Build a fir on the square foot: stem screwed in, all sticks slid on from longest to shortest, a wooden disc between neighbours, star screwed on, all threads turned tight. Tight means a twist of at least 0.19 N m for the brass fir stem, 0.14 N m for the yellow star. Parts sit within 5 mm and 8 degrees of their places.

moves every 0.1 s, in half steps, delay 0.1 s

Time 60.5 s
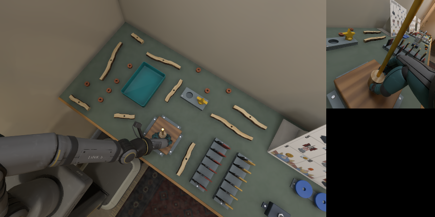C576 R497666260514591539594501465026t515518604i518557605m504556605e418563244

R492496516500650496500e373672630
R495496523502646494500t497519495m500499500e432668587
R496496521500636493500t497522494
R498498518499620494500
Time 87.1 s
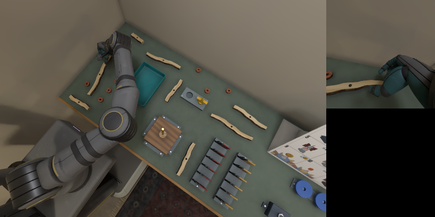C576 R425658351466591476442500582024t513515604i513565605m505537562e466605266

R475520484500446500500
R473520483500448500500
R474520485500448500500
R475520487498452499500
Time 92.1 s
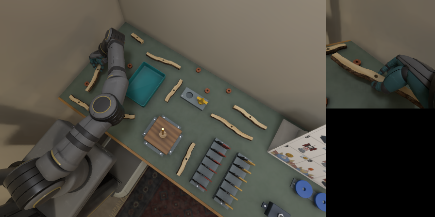C576 R417666344484591461408501539009t513525604i513554605m505537553e454612278

R511350483500546500500
R508348477500552500500
R505348474499554502500t501509498i501491498
R503350473499554502500t501511497i501489497e537414417
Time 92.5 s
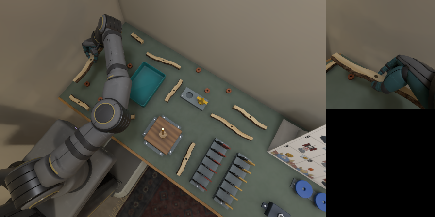C576 R419644343477591466418501558009t513525604i513554605m505537553e463600269

R501350472501554503500t501513496i502488496e526416419
R502354471501552503500t501514496i502486495
R503358469499552502500t501515495i502485495
R506370468499552502500
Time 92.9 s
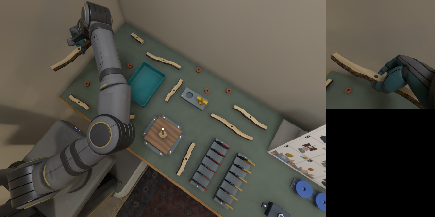C576 R419620340467591474438500579008t513525604i513554605m505537553e467586256

R507382467500554500500
R509398463500554500500
R513414458500554500500e479432408
R515430455499554502500
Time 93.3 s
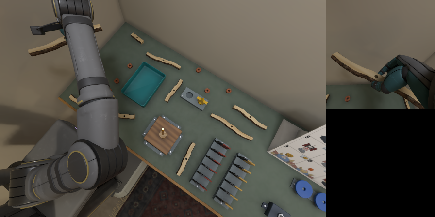C576 R420601335461591485463500593007t513526604i513554605m505537553e466572243

R517446451499554502500
R519462453499550502500
R518476454500546500500
R518488461500538500500
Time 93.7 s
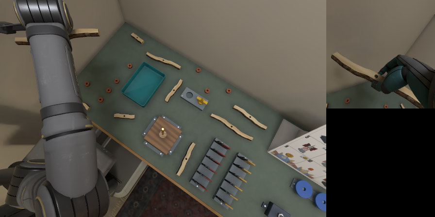C576 R422592328458591496491500600007t513526604i513554605m505537553e461563228

R514496471500528500500
R510500480500518500500
hold
R503500495
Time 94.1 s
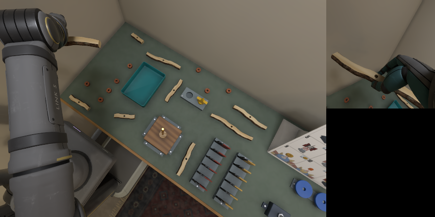C576 R424590323458591504509499600007t513526604i513554605m505537553e457560218

hold
hold
hold
B500498500
B498491500
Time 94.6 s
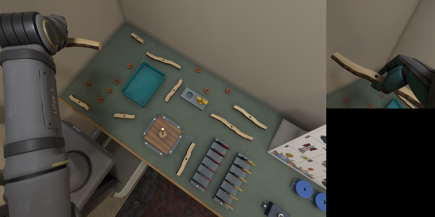C576 R424590323458591505511500599007t513526604i513554605m505537553e457559217

B496481500
B493470500
B491460499
B489452499
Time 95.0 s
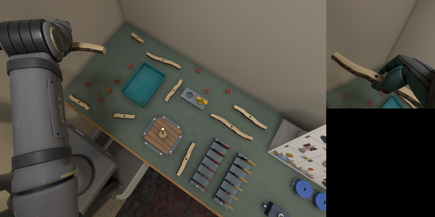C576 R429590318458591505511500599007t513526604i513554605m505537553e462560212

B488442500
B487437500
B485433499
B484432499
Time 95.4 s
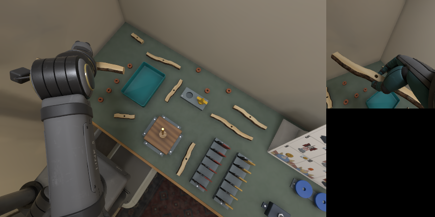C576 R446590301458591505511499599007t513526604i513554605m505537553e479561193

B484432499
B485433499
B486434500
B486438500
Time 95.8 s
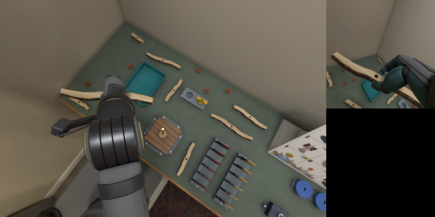C576 R465590279458591505511500599007t513526604i513554605m505537553e498561171

B487443499
B489450499
B491458500
B493468500
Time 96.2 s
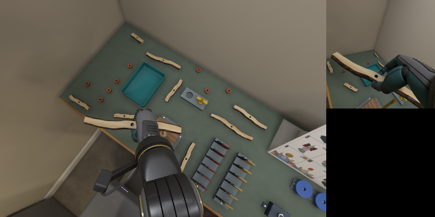C576 R482590261458591505511499599007t513526604i513554605m505537553e515561154

B495478500
B497489500
hold
hold
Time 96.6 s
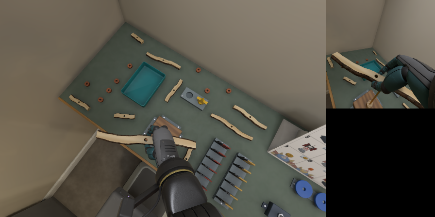C576 R489590254458591505511499599007t513526604i513554605m505537553e522561146

hold
hold
hold
hold
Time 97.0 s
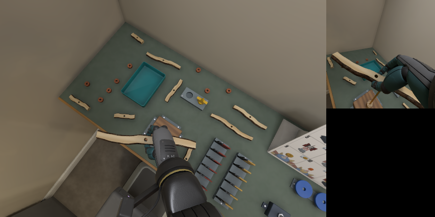C576 R489590254458591505511500599007t513526604i513554605m505537553e522561146

R504502500
R517504506500504500500
R531508518500508500500
R552512531502514501500
R567516543502516501500
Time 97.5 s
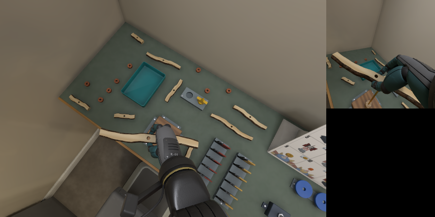C576 R491590255458591506514500599007t513526604i513554605m505537553e522561146

R573520545501518503500
R567524543502518501500
R550528530
R531528518
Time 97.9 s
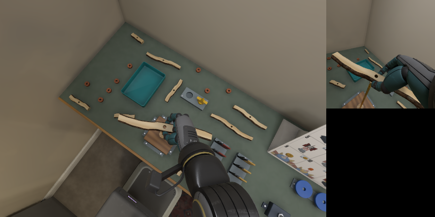C576 R501593262458590510522499597007t513526604i513554605m505537553e522561151

R516522508500504500500
hold
hold
hold
